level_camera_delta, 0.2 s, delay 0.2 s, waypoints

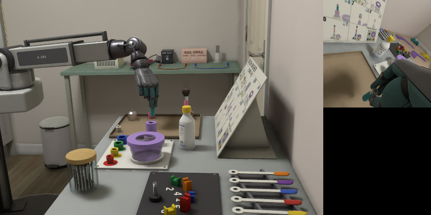R -50 362 1329, 0 100 1, 37 1 -93, 6, tips 16 38 121, 23 60 122, 6 57 122, -8 28 66, -17 31 57. Base. Camera 466, -1 28 96, 100 4 0

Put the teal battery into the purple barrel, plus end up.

R500470410500498500494t501515494i499492498m500494497r500500498l500500499 B500500500
